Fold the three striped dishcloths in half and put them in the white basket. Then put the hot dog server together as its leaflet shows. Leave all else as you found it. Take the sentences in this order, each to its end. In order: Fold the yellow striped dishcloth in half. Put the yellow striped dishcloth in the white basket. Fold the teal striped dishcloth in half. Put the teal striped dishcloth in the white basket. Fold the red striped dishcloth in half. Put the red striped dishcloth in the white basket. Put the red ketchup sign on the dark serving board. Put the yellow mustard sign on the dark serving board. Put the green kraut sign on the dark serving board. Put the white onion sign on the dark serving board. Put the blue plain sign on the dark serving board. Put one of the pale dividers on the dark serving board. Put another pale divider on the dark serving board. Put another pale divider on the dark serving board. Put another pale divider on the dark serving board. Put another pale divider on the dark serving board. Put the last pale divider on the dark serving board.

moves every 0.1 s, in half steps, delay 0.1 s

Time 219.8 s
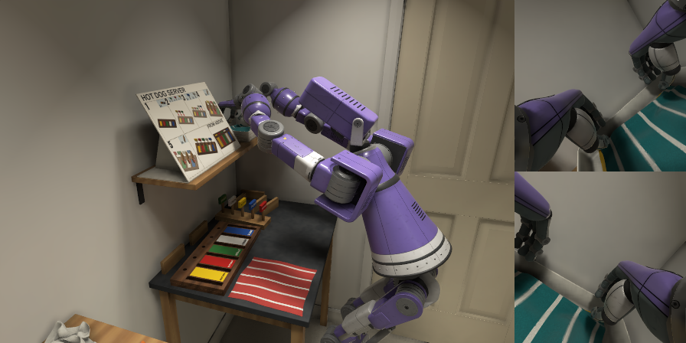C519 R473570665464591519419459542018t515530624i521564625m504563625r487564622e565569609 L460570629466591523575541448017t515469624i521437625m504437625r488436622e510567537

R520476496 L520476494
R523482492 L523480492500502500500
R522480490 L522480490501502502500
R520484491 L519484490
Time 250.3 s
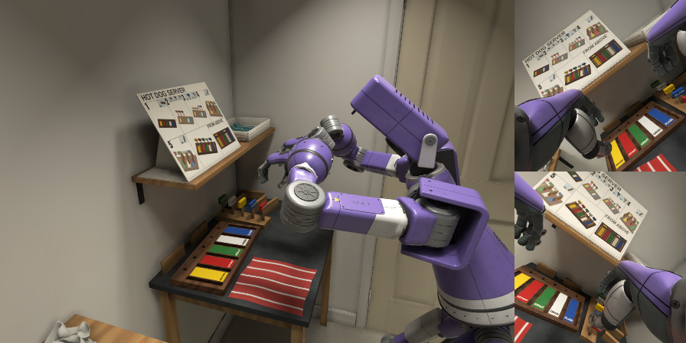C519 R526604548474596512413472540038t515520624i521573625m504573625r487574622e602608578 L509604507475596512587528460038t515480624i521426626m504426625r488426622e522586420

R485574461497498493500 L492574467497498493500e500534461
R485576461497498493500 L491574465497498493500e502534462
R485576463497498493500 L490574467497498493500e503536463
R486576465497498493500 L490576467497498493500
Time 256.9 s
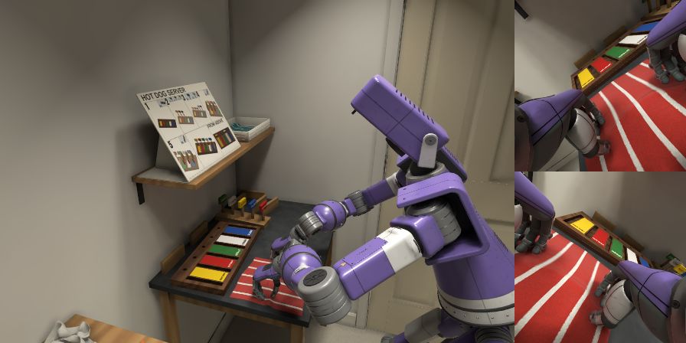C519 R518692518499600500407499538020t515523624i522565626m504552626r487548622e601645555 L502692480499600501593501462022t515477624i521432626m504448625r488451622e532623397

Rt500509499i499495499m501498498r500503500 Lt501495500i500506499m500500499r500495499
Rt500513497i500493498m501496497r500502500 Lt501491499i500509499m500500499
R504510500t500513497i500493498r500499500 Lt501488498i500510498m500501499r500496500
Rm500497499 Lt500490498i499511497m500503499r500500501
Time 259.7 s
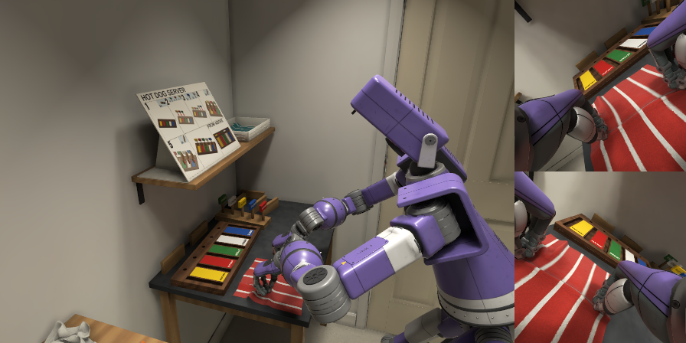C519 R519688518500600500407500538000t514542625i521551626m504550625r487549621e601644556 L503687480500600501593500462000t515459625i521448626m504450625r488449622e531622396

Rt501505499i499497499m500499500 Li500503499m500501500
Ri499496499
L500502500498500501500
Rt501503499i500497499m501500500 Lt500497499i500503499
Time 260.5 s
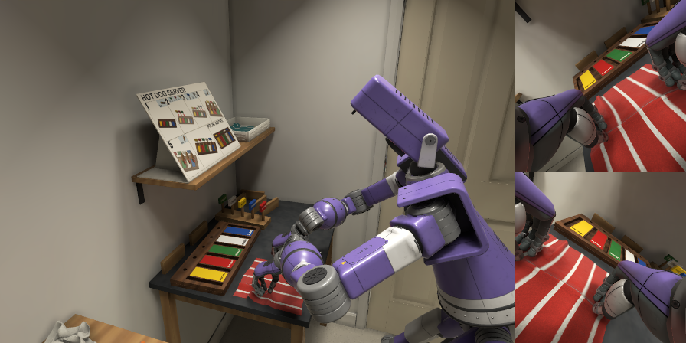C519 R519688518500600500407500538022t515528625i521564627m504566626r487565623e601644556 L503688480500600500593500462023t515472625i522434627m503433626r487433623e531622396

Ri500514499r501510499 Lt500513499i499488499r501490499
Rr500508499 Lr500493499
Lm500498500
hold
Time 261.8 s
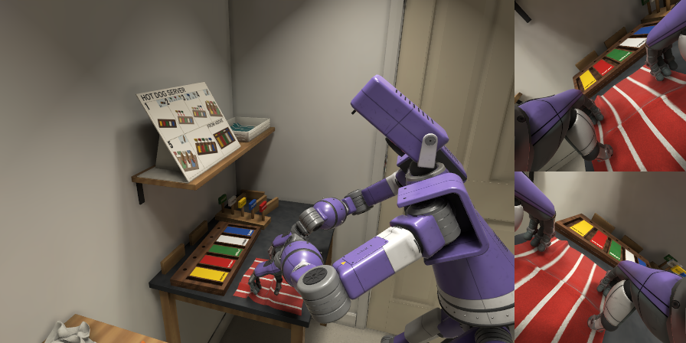C519 R519688517500600500407500538048t515516625i521578626m504578626r487579621e601644556 L503688479500600500593500462048t515485624i521422626m504422625r487421621e531622396

L502502499
hold
R502500499 L502500499
L503500501
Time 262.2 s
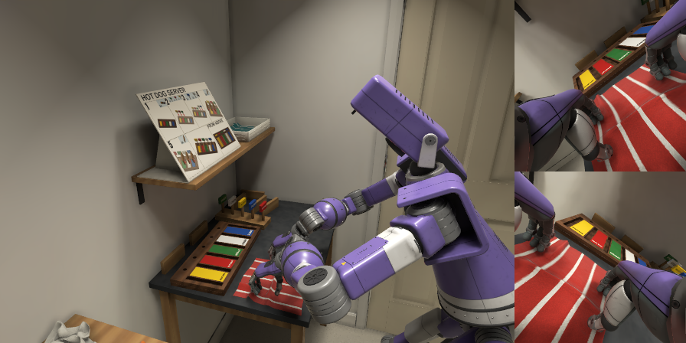C519 R519688517500600500407500538048t515516625i521578626m504578626r487579621e601644556 L504688479500600500593500462048t515485624i521422626m504422625r487421621e532622396

hold
hold
hold
R500502500 L502504499
R500506500 L502506499
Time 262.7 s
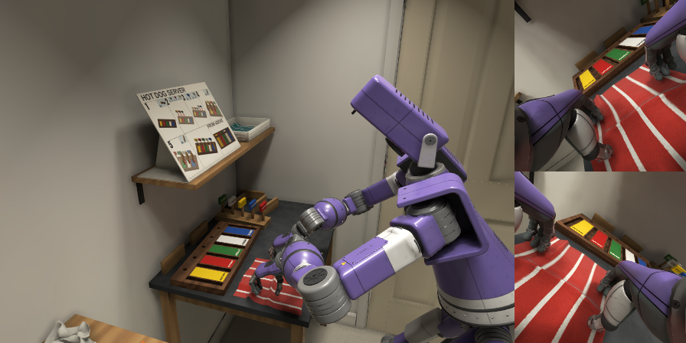C519 R519688517500600500407500538048t515516625i521578626m504578626r487579621e601644556 L504688479500600500593500462048t515485624i521422626m504422625r487421621e532622396

R502510499 L502508499
R501510497 L500510500
R501510497 L500512500
R502510499 L502510499499500498500
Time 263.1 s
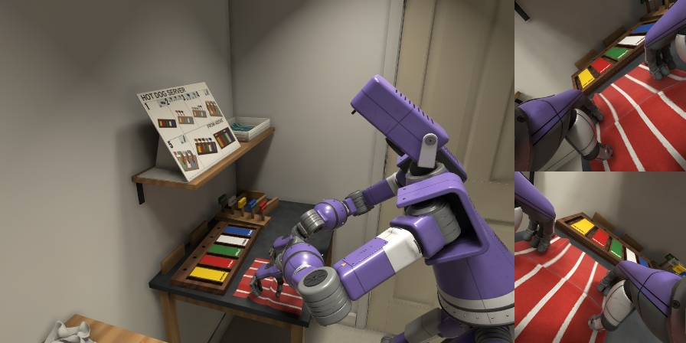C519 R519690517500600500407500538048t515516625i521578626m504578626r487579621e601645556 L504690479500600500593500462048t515485624i521422626m504422625r487421621e532623396

R502510499 L502508499
R500508500
R500504500 L500502500
hold
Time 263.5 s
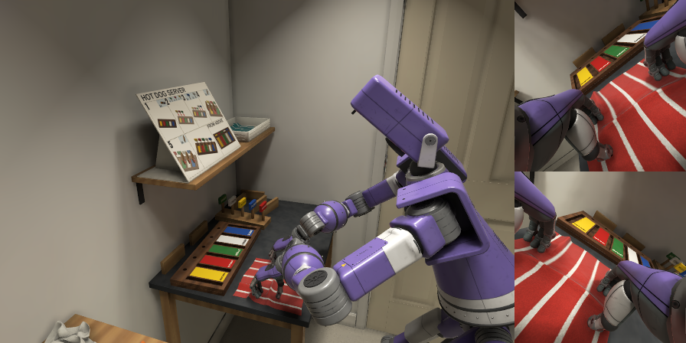C519 R520692517500600500407500538048t515516625i521578626m504578626r487579621e602646555 L504692479500600500593499462048t515485624i521422626m504422625r487421621e532624396

L500502500
hold
R500500500502500499500
R500504500m501500500 L500504500
R500506500 L500506500
L500508500
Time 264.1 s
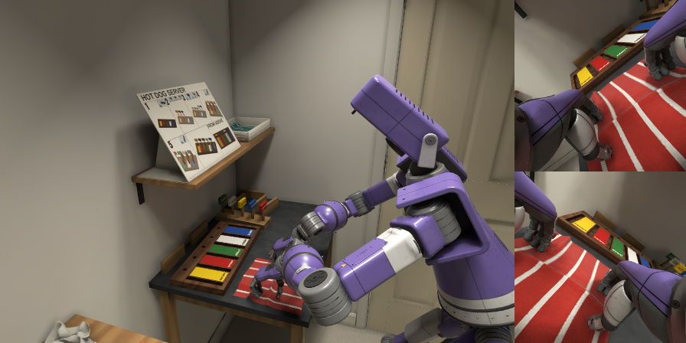C519 R520692517500600501407500538048t515515625i521578626m504578625r487579621e602646555 L504692479500600500593500462048t515485624i521423626m504422625r487421621e532624397

R500508500 Li500499499
Rm500501500
Li500498500
L502508499
Ri499500500m500501500
Rt501500499
R501508502500500500500 Lm500500501
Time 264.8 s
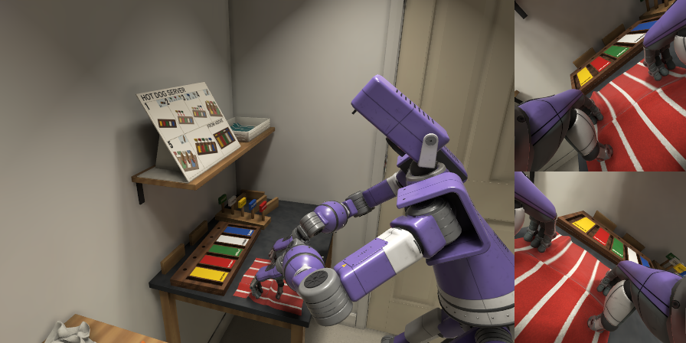C519 R519692517500600500407500538048t514515624i521578625m504578625r487579621e602646555 L504692479500600500593500462048t514485624i521422625m504422625r487421621e532624397

Lt501499501
hold
Li501498501
Rm499501500 L499510498t501500500i500500501
Rt501503501i500497500m500498500r500497500 Lt501496499i500502500m500503500r500503500
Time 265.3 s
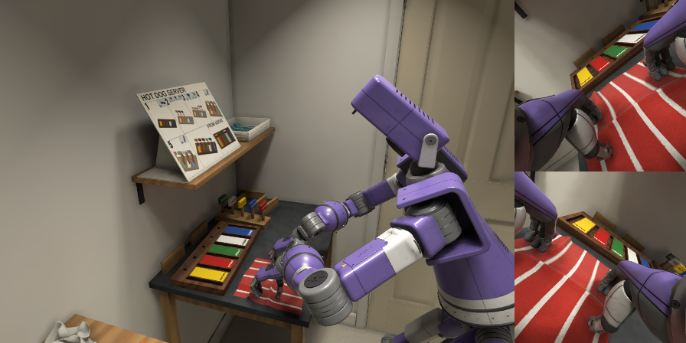C519 R519692517499600501407499538048t515515624i521578625m504578625r487579621e602646555 L504692479500600500593500462048t515485625i521422626m504422625r487422621e532624397

Rt501505501i500495500m500495500r500495500 Lt500494500i500506500m500505500r500505500
R501508502500500500500 L502508499m500505500r500505500
Rt500505500i500495500m500495500r500495500 Lt500495500m500505500r500505500
R501510502501500502500t500506500i500494500m500495500r500495500 L502510499t500494500i500502500m500505500r500505500
R501508502i500495500r500495500 Lt500494499m500505500r500505500
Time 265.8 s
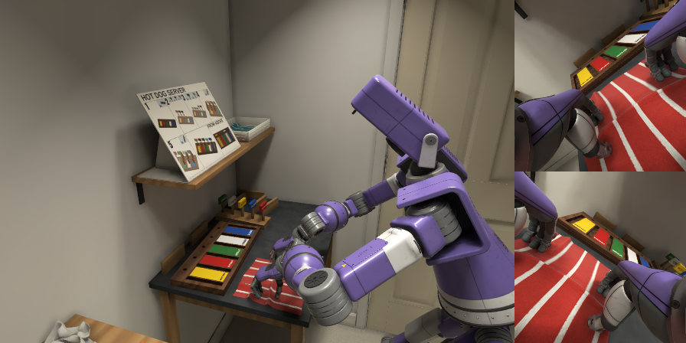C519 R520692517499600500407499538042t515516625i521573626m504572625r487573621e602646555 L504692479500600500593500462041t515481625i521423626m504427625r487428621e532624397

Rt500501500i500494500m500495500r500495500 Lt500493499m500505500r500505500
Ri500494500m500496500r500495500 Lm500505500r500505500
Ri500494500m500495500r500495500 L501508497t500495500m500506500r500505500
R498508501i500494500m500495500r500495500 Lr500505500
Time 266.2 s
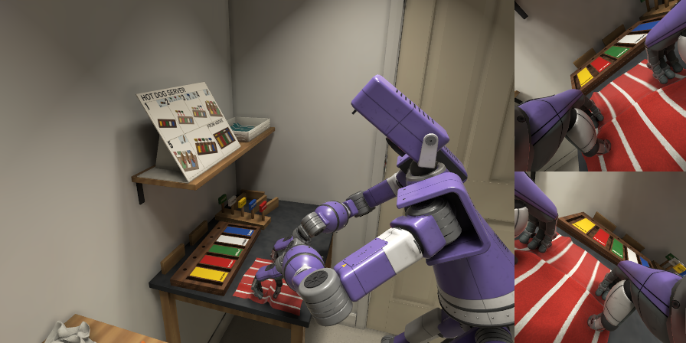C519 R520692517499600500407499538035t515516625i521566626m504566625r488566621e602646555 L504692480499600500593501462032t515475624i521424626m504431626r487435622e532624397

Ri500493500r500495500 L503510497t500496500m500501499r500505500
Ri500493499m500495500r500495500 L503510497499500498500t500496500r500505500
Rm500495500r500495500 Lt500495500r500505500
Ri500497499m500495500r500495500 Lr500505500
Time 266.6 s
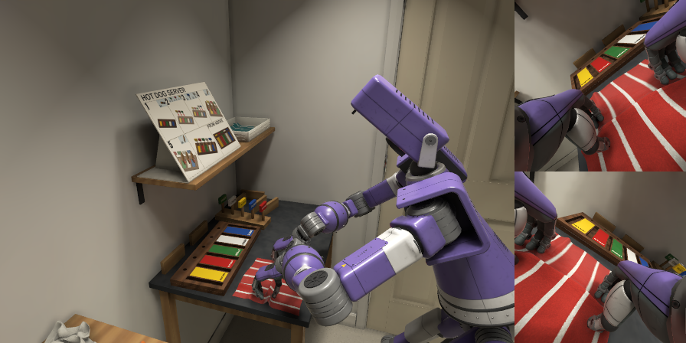C519 R519692517498600501407498538032t515515625i521561626m504561625r487560622e602646555 L504692479500600500592501462028t515472625i521423626m504433625r487441622e532624396

Rm500495500r500495500 Lt500495500r500505500
Rm500495500r500495500 Lt500494499r500505500
Rm500495500r500495500 Lt500498499i500503499r500500501
Rm500495500r500495500 L499510498498500501500t501493498i500506499m500501500r500488500
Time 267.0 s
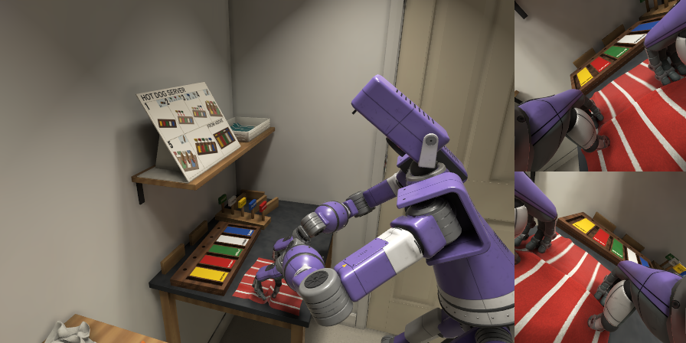C519 R520692517499600500407499538026t514516625i521559625m504554625r487553622e602646555 L505692479500600500593500462027t515470625i521422626m504433625r487447622e532624396

Rm500495500r500495500 Lt501489497i500508499m500502500
Rm500495500r500496500 Lt501488497m500503499
Rt501509499i500498499m500499499r500499500 L497508499i500504499
Rt501515498i500495498m500499498 Li500504500
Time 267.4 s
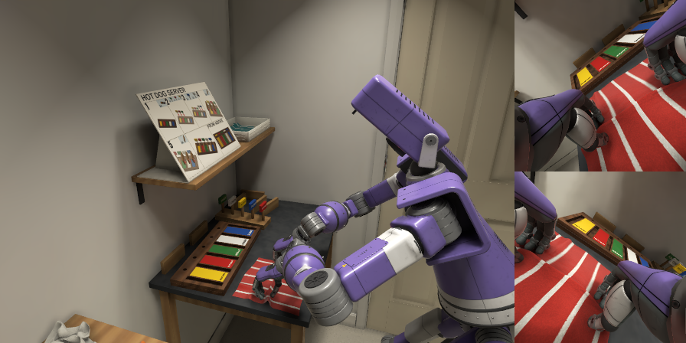C519 R519692517498600501407498538024t514515625i521559625m504549626r487548622e602646555 L504692479499600500592501462013t516460622i521429625m504435624r487435622e532624397

Rt501519497i500493498m500498498 Li500503500
L502508499r500501500
L502510499t500499500m500501500
Rt501509499i500498500m500498500r500499500
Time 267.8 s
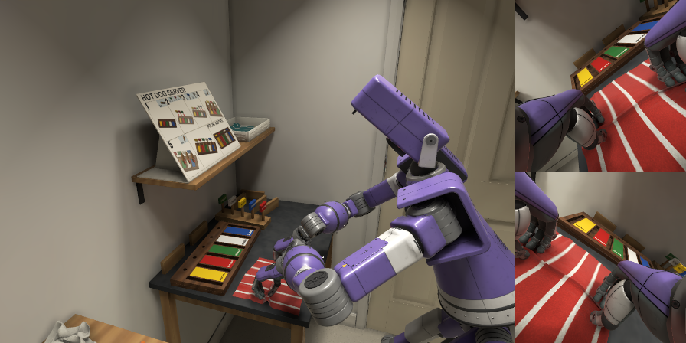C519 R520692517499600500407499537009t515527623i521552623m504548624r487548622e602646555 L504692480499600500593501462011t516458622i521429625m504436624r487435622e532625397

R499506503t501508499r500498500 L503510497
Rt501509499i500498500m500497500 Lt500499500i500503500
R497508503t501509499i500497500m500496500 Lr500501500
Rt501508499 L504512498i500504499m500501500
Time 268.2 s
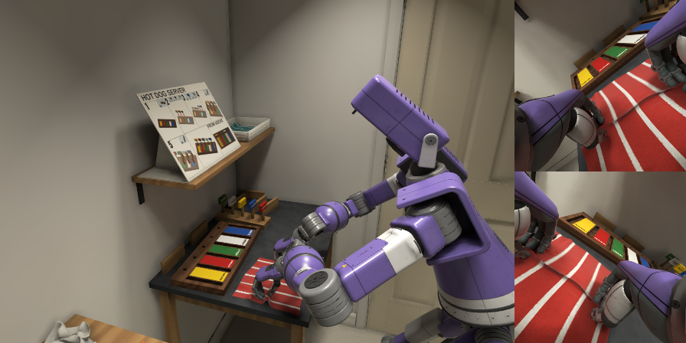C519 R520692517498600500407498537004t515530623i521550623m504546624r487547622e602646555 L504692480499600500593501462009t516457622i521429625m504437624r487435622e532625397

Rt501509498i500497500 Lt500499500
Rt501510498i500497500
L503510497
hold
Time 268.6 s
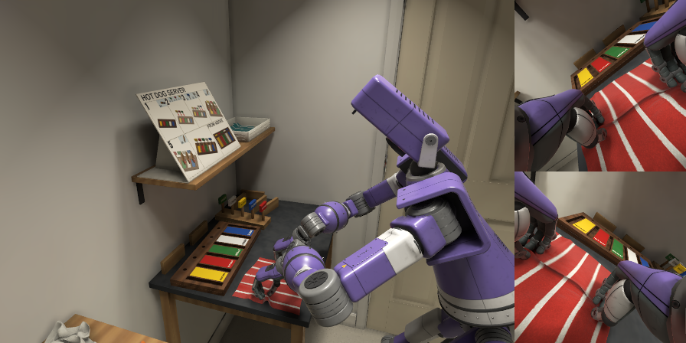C519 R519692517498600501407498537002t515530624i521548624m504545625r487547622e602646555 L504692480498600500593502462008t516456622i521429625m504437624r487436622e532625397

Rt501511498i499497499
hold
Rt501511497
Rt501511497i500496499
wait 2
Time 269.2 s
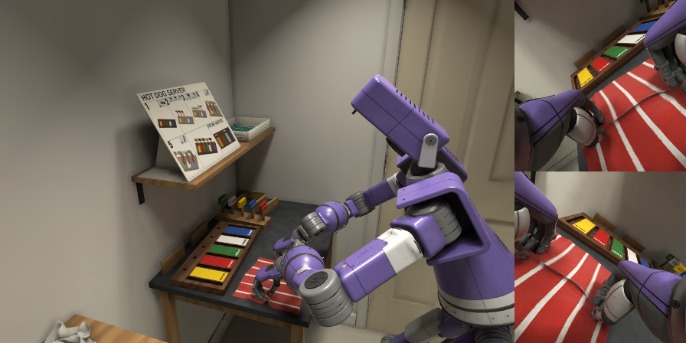C519 R519692517498600500407498537001t515530624i521547624m504545625r487547622e602646555 L504692479499600500593501462008t516456622i521429625m504437624r487436622e532625397

Rt501512497
Lt500499499i500505499m500501500
Lt500493497i499508499m500503500
L504508498t501491496i499510498m500503499
hold
Li500509498m500502499r500501500
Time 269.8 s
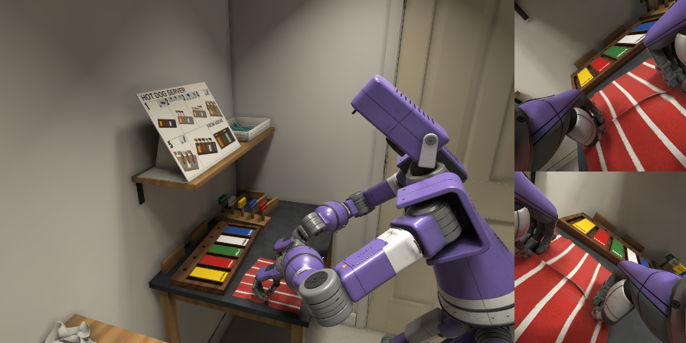C519 R519692517498600500407498537001t515530624i521546624m504545625r487547622e602646555 L504692480499600500593501462000t517449619i521433624m504440623r487436622e532625397

Lt500497499m500502500
Lr500501500
Lr500501500
Lt500497499m500502499r500501500
Li500507499r500501500
hold
Lr500501500
Lt500496498m500503499
hold
Li500507498
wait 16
R501506502 L502504499
R501504502 L502502499
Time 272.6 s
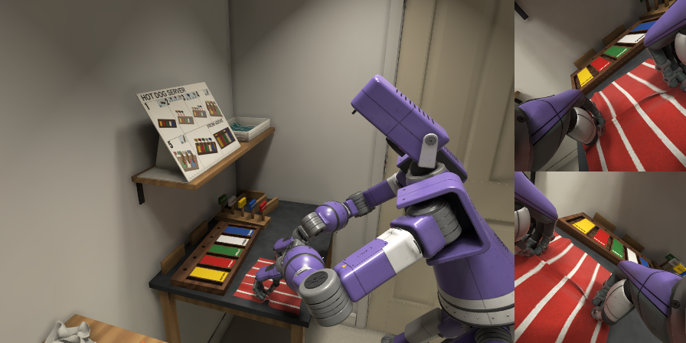C519 R519692517498600501407498537000t515530624i521547624m504545625r487547622e602646555 L504692479499600500593501462000t517448619i521435624m504441624r487439622e532625397

R501500502 L502496499
R501496502 L502490499
R501492502501502497500i499496498 L498486501501500497500
R500488500 L498484501
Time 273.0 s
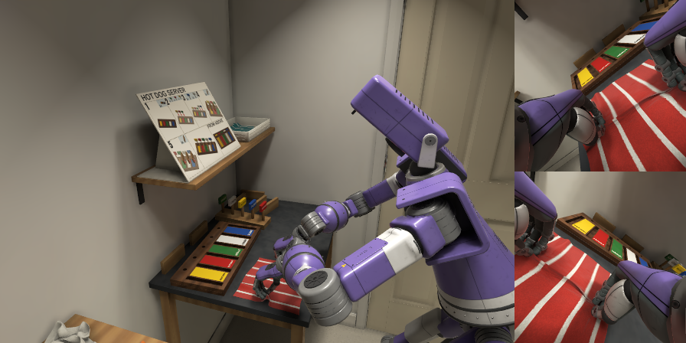C519 R520691517499600501408499538000t515533624i521548625m503546626r487547622e602646555 L504690479500600500593500462000t518449619i521435624m504442623r487439622e532624396

R500488500499500498500m501498498 L500486500
R500490500i500495498 L500488500
R500494500 L498492501
R500496500 L498494501
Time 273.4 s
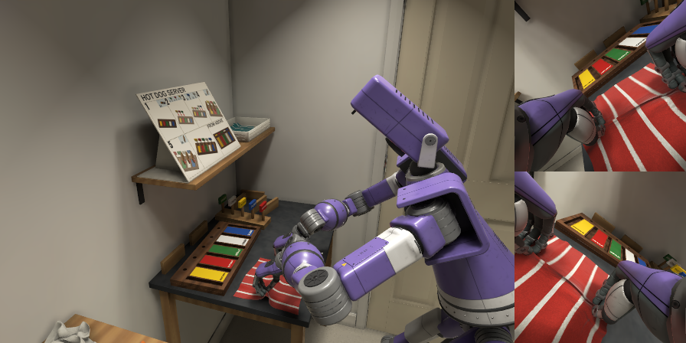C519 R520688517500600501408500538000t515533624i521549625m504547625r487547622e601645556 L504688479501600500592499462000t518449619i521435624m504442623r487439622e532623396

R500498500
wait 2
R500500500t501507498i500497499m500500499r500503500 L502498499
Rt501499500i500509502m500511501r500508500 L502496499
R500498500t500489501i500519502m500521501r499523501 L500492500
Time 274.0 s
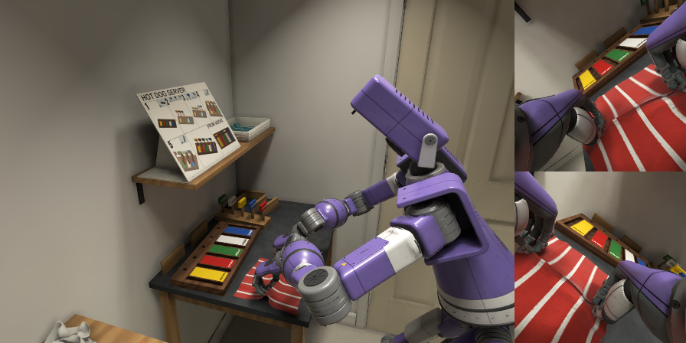C519 R520688517500600501408500538000t515534624i521549625m504548625r487548622e601645556 L504687479501600500593499462000t518449619i521435624m504442623r487439622e532622396

R502498499t500485501i500522501m500524501r499527501 L498490501
R501496497i500517499m500516499r500518499 L498490501
Rm500508499r501507499 L500488500
R499496498 L500488500
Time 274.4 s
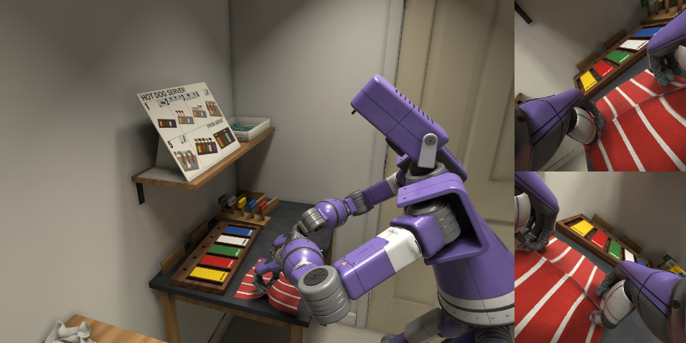C519 R520687517500600501408500538037t515521625i521572626m504572625r487574622e601645556 L504685480501600500593499462000t518449619i521435624m504442623r487439622e531621395

L499488498
R500498500 L500490500
R502498499497500499500 L500490500
hold
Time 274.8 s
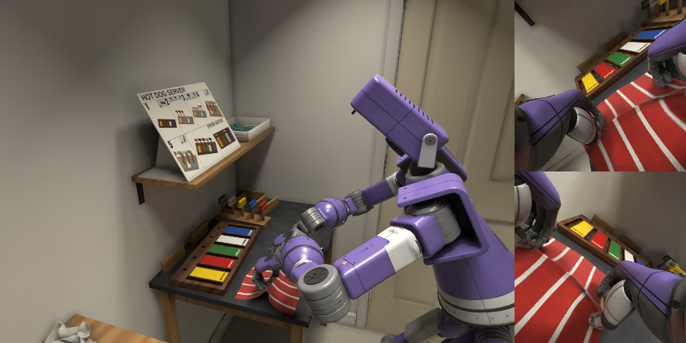C519 R520687517500600500408500538040t515519624i521574626m504574625r487575622e601645556 L504682479501600500593499462000t518449619i521435624m504442623r487439622e531620395

L500496500
R500500500 L500498500
hold
hold
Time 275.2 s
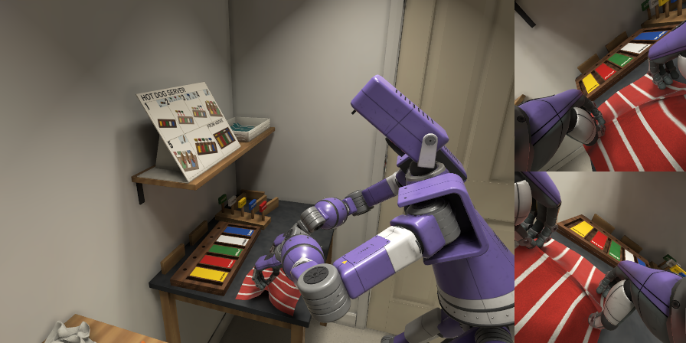C519 R520687517500600499408500538040t515519624i521574626m504574625r487575622e601645556 L504681479501600500593499462000t518449619i521435624m504442623r487439622e531620395

hold
R502502499
R505504498503502501500
R506508495503504501500
R506510493500504500500
R503512497500504500500
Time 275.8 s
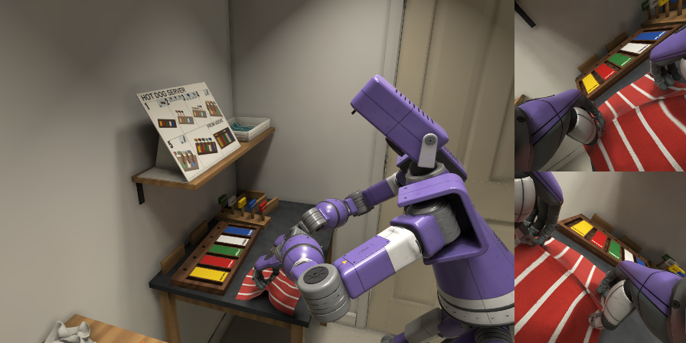C519 R521688516500600501408500540040t515519624i521574626m504574625r487575622e602646555 L504681479501600500593499462000t518449619i521435624m504442623r487439622e531620395

R502514499
R500512500
R499512498
R499510498
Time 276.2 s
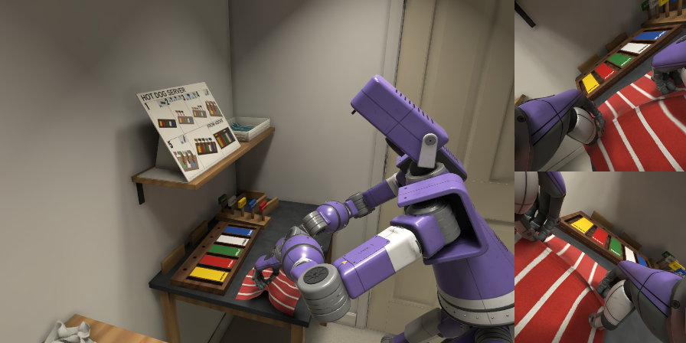C519 R521690516500600501409500541040t515519624i521574626m504574625r487575622e602647554 L504681479501600500593499462000t518449619i521435624m504442623r487439622e531620395

R500506500
R500502500
hold
hold
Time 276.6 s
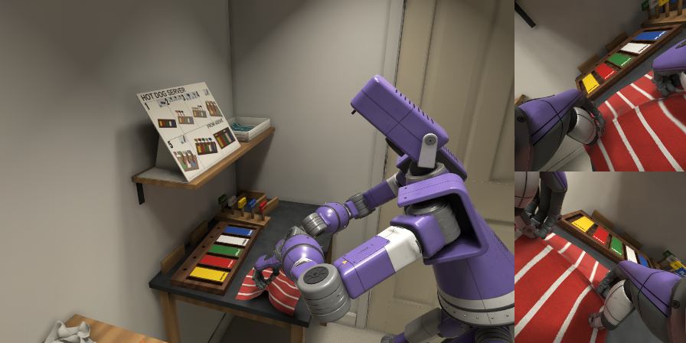C519 R521692515500600501409500541040t515519624i521574626m504574625r487575622e602647554 L504681479501600500593499462000t518449619i521435624m504442623r487439622e531620395

R500502500
R500506500
R500508500
R500510500
Ri500501500
Rt500501500
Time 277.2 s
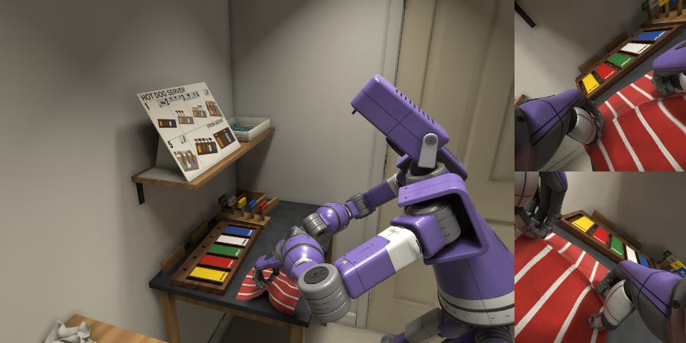C519 R521692515500600500409500541040t515519624i521573625m504574625r487575622e602647554 L504681479501600500593499462000t518449619i521435624m504442623r487439622e531620395

R502508499
hold
hold
Rt501501500
Ri500501500
Rt501502500
Rm500500501
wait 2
Rt500505500i500496500m500495500r500495500
R500506500
R500506500499500498500i500495500m500494500r500495500
Rt501506500i500495500m500500499r500495500
